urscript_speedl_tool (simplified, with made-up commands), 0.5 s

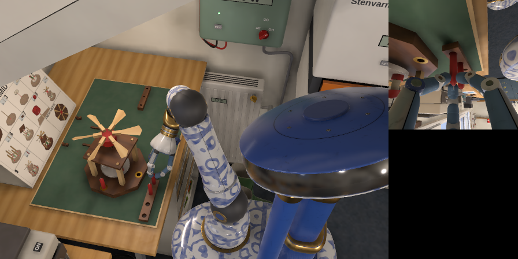R -141 1181 787, -36 76 -55, 51 -33 -79, 10, tips 0 -13 146, 12 7 146, -10 6 146. Base. Camera 2062, 0 77 64, 100 0 0

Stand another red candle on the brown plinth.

speedl(in_tool([-0.009, 0.005, -0.012, 0.00, 0.00, 0.00]), a=5)
rq_move(255)
set_thumb([0.000, 0.000, 0.000])
set_index([0.000, 0.000, 0.000])
set_middle([0.000, 0.000, 0.000])
set_base([0.000, 0.000, 0.000])
